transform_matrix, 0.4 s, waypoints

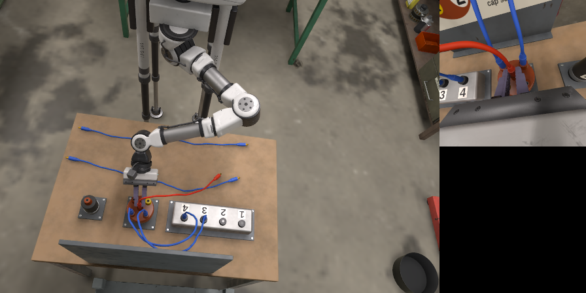R 770 -56 116, 75 6 -66, 6 -100 -1, 13. Base. Camera 1092 66 1256, -45 11 -88, -7 98 16
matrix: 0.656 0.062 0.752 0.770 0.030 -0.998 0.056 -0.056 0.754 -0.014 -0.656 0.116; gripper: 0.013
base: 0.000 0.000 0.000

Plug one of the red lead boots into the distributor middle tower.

matrix: 0.685 0.061 0.726 0.769 0.031 -0.998 0.055 -0.056 0.728 -0.015 -0.685 0.096; gripper: 0.000
